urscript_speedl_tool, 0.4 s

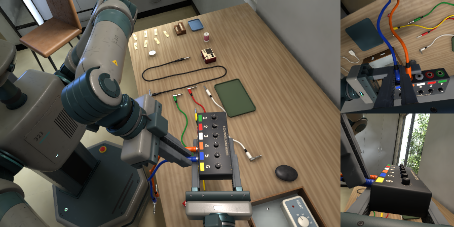R 33 523 278, 4 0 100, 100 -1 -4, 70. L -35 494 235, 47 88 -2, 4 0 100, 11. Camera 1601, -11 80 59, 99 14 0

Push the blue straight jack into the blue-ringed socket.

speedl(in_tool([0.000, 0.000, 0.000, 0.00, 0.00, 0.00]), a=5) # right
rq_move(135) # right
speedl(in_tool([0.016, -0.001, -0.010, -0.01, 0.01, 0.00]), a=5) # left
rq_move(254) # left
